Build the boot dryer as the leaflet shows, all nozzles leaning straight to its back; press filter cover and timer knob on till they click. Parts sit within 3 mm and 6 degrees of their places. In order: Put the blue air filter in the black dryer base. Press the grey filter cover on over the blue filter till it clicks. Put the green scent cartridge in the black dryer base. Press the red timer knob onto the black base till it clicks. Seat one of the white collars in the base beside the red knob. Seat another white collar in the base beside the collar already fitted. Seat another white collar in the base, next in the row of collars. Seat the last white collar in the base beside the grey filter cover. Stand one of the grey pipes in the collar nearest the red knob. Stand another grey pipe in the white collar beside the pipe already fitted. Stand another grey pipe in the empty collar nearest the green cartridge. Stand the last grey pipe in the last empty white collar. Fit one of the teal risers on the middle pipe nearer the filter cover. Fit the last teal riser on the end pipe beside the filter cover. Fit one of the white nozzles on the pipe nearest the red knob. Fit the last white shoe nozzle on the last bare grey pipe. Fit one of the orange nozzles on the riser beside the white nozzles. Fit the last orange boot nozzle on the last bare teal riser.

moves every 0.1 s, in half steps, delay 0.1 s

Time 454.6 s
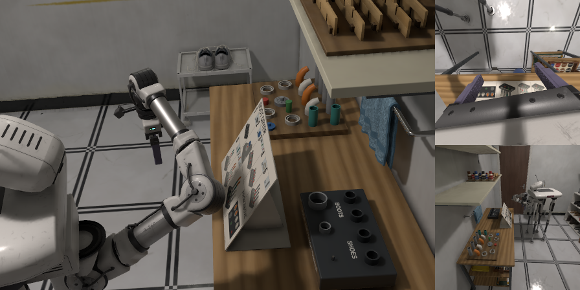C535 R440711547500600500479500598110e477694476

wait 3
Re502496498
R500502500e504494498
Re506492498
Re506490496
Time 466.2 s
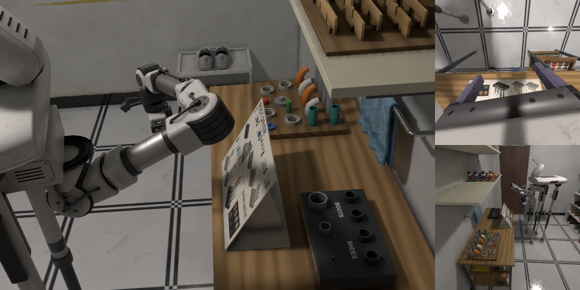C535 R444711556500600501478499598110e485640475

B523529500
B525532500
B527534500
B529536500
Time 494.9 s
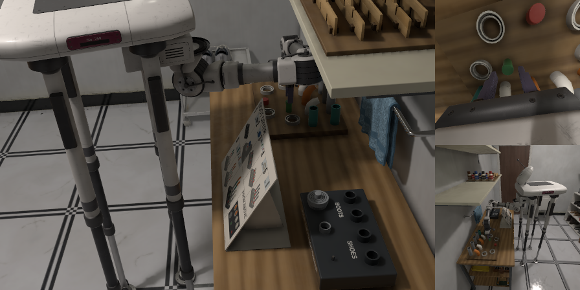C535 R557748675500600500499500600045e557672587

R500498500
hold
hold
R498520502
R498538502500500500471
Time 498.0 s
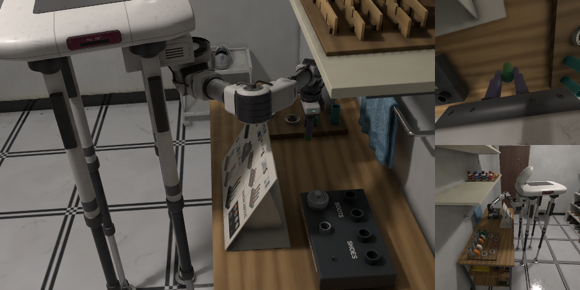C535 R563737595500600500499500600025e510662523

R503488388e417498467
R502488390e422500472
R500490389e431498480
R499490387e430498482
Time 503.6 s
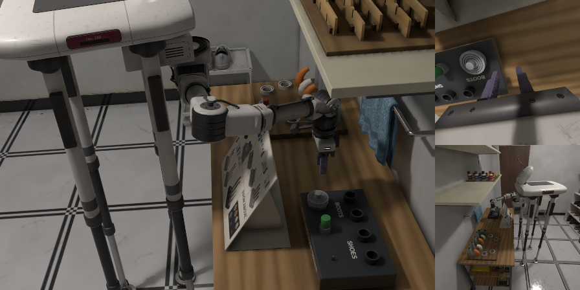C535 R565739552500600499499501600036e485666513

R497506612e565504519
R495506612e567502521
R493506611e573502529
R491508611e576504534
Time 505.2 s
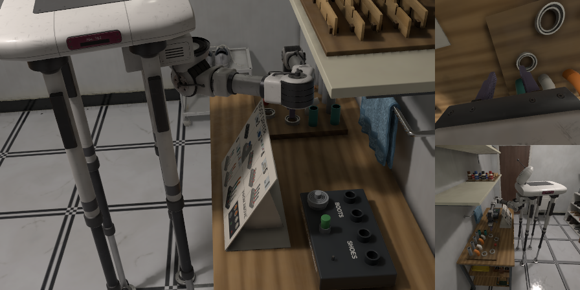C535 R553745645500600499499501600050e546671557

R464508607
R462506604
R458506603
R456510603e519510615
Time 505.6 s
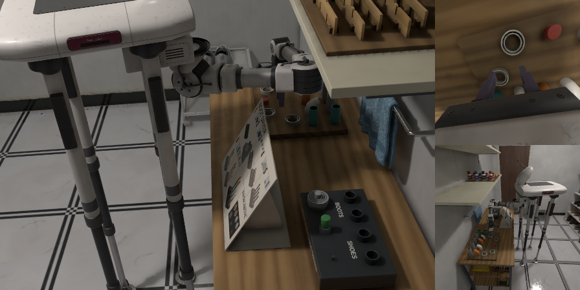C535 R546747668500600499499501600050e555674579

R457514599e510510611
R462520588e505514597
R468526571500500500500
R480526545
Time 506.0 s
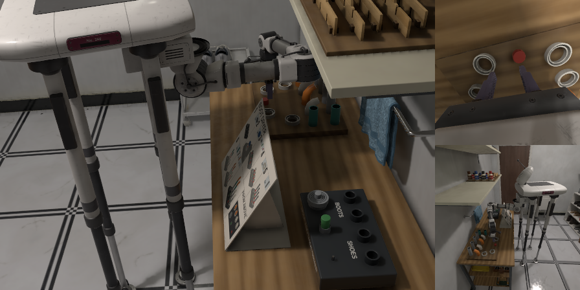C535 R536750690500600499499501600050e558677606

R489532520
R499518506
hold
hold
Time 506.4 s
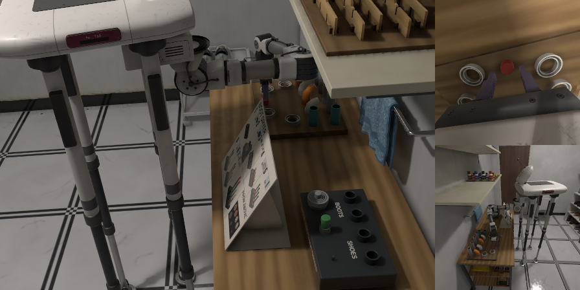C535 R534755694500600499499501600050e558680609

hold
R500518500
R500534500
R500540500
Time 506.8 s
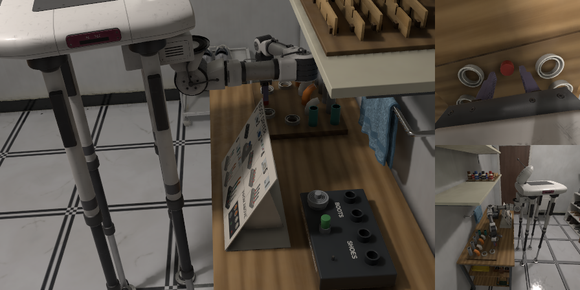C535 R534758694501600499499501600050e558681609

R500530500500500500471
R500518500
R500508500
hold
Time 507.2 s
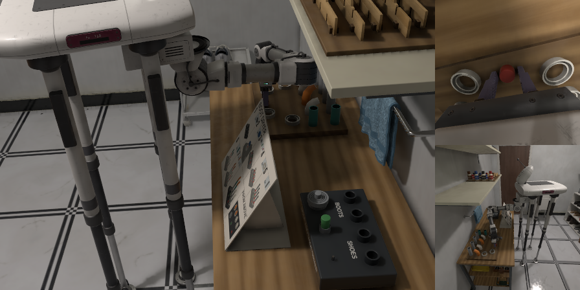C535 R534763694501600499499501600036e558685610

hold
hold
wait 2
Re501480504
Re502456511
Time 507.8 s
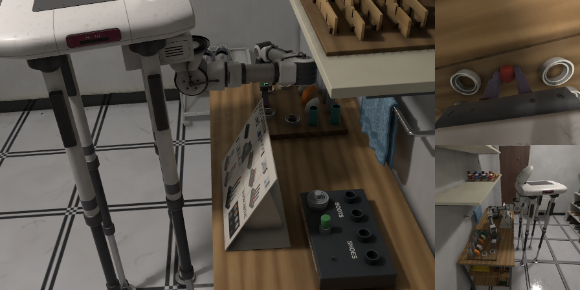C535 R534763694501600499499501600031e558685610

R500502500e501446515
Re496444518
Re496450518
hold
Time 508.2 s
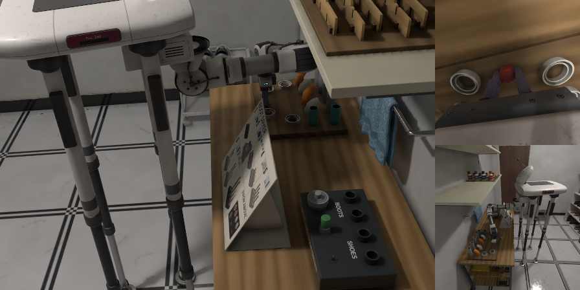C535 R534763694501600499499501600031e558675613

hold
hold
R500480498
R502458492502500500500
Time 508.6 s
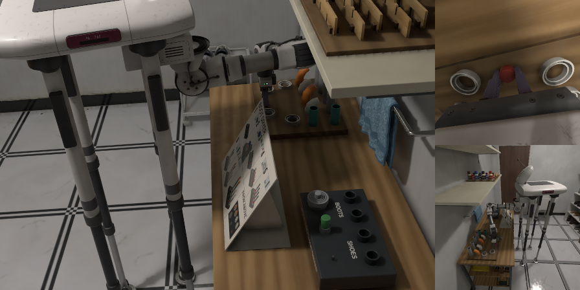C535 R534763694501600499499501600031e557672614

R510442476
R518438455e500460445
R530448431e497456421
R537464410e493466404
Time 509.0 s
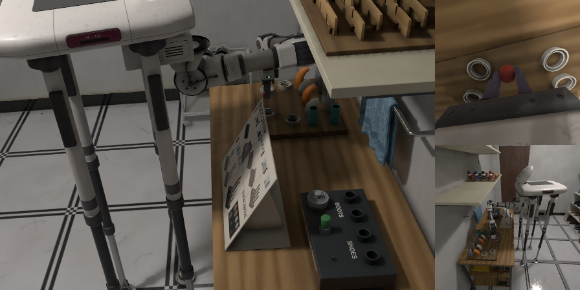C535 R538750685501600501499499600031e557663602

R538478396e486474390
R538486394e480478389
R537492391e472482387
R535494391e465484390
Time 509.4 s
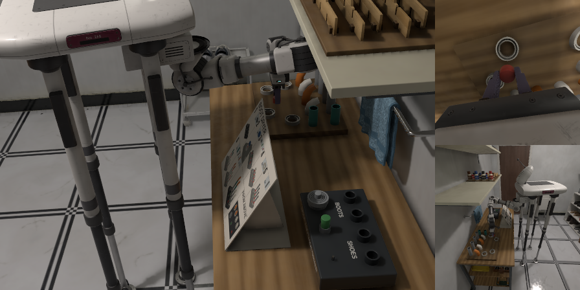C535 R545747666501600501499499600031e555659584

R533494391e458484394
R532494392e451484399
R532494392e444486401
R529494390e437486406
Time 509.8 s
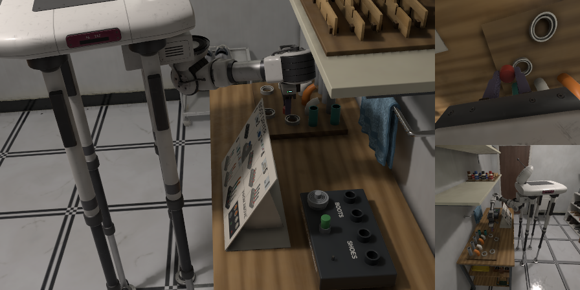C535 R552745643501600501499499600031e546656561

R527494389e432486411
R525494389e428486420
R525494389e424488426
R525494389e423488433
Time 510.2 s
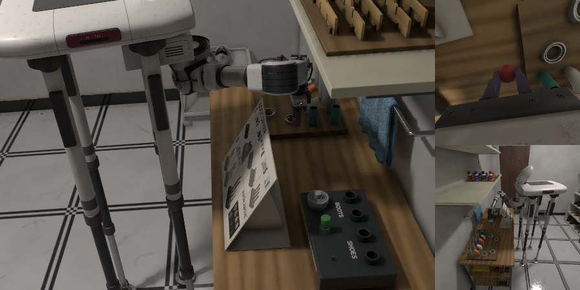C535 R557744620500600500499500600031e532653542

R521494388
R519494387
R517494387e423496452
R517494387e425494461
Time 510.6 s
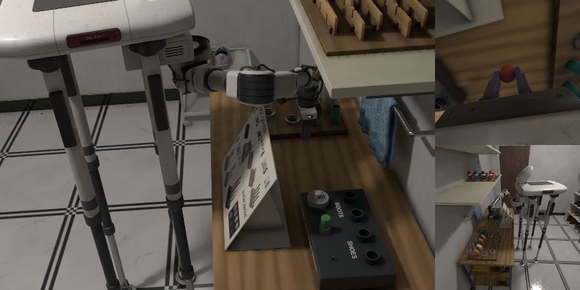C535 R561743596500600500499500600031e515652528

R515494387e428496465
R511494388e431500470
R509494387e434500475
R509494387e441502481
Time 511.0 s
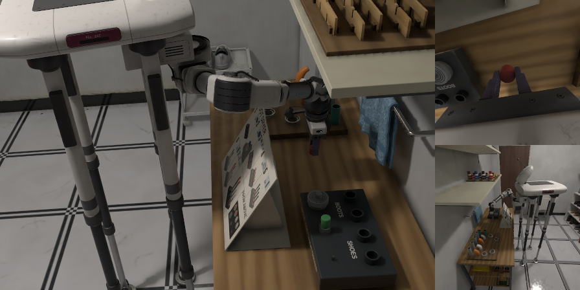C535 R564741572500600500499500600031e499651520

R507494387e446504484
R506494384e450508485
R504494384e454508488
R501494385e458510488
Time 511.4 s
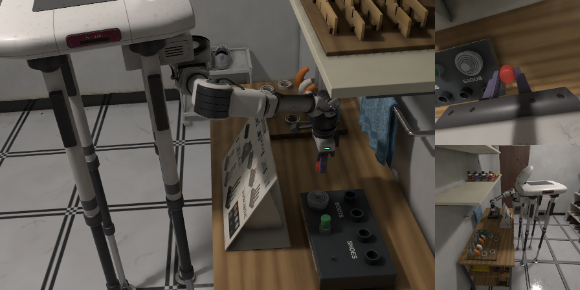C535 R565740548500600500499500600031e487652516

R499494387e465508492
R499494385e471508493
R497494385e475510494
R495494386e481514494
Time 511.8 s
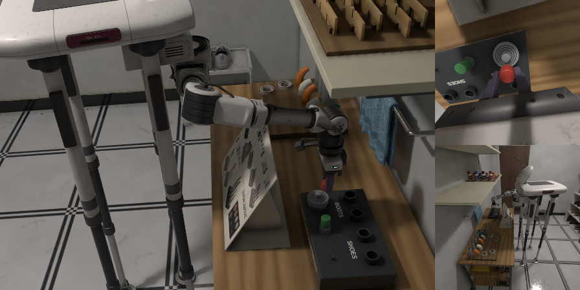C535 R565739524500600500499500600031e479654514

R493494386e487514495
R491494385e491516496
R489496387e497520495
R488500389e503518497
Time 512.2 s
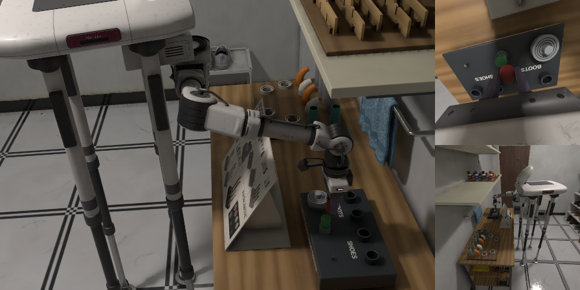C535 R563737500500600501499499600031e476658513

R488508391
R486520396
R489540420
R492552445
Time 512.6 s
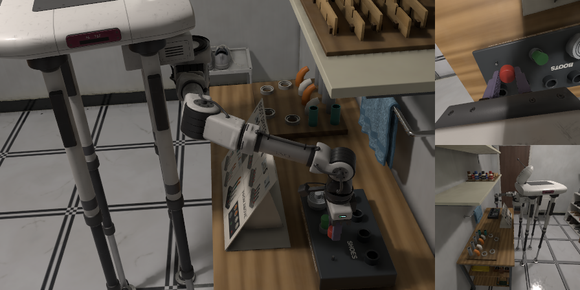C535 R560740478500600501499499600031e478664512

R498550473e513528499
R500540490e508516500
R500522498498500500500
hold
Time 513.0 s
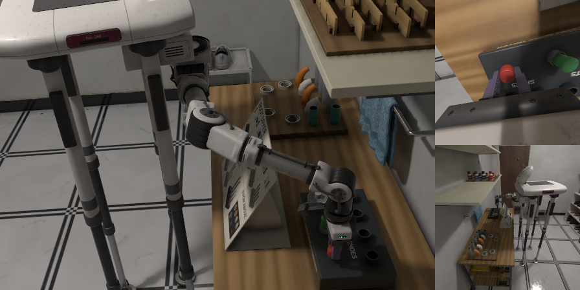C535 R559750473500600500499500600031e481670512

R500500500
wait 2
R500502500
R502504500
R502508500
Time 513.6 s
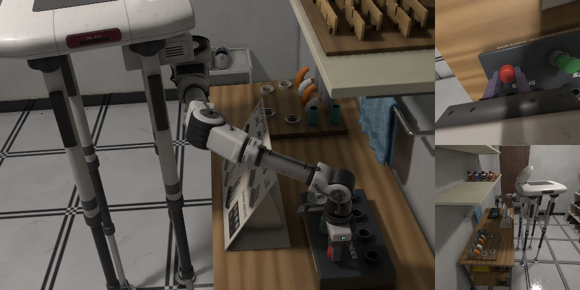C535 R559750473500600500499500600031e481671512

R502512502
R500516502
R500518500
R500518500
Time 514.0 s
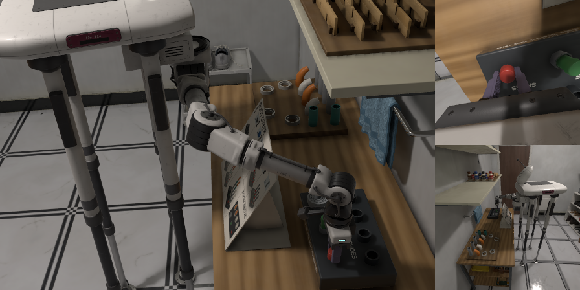C535 R559753473500600500499500600031e481672512

R500518500
R500516500
R500516500
R500522500
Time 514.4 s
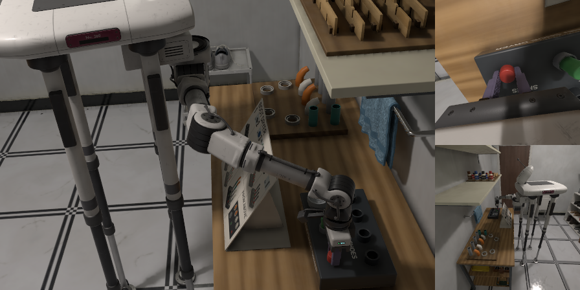C535 R560755473500600500499500600031e481674512

R500526500
hold
hold
R502516500
R500508500
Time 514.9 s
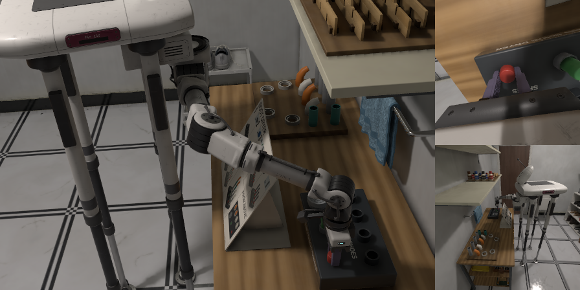C535 R559755473500600499499501600031e481674512

R500500500
R500494500
hold
hold
R502496500502500500511
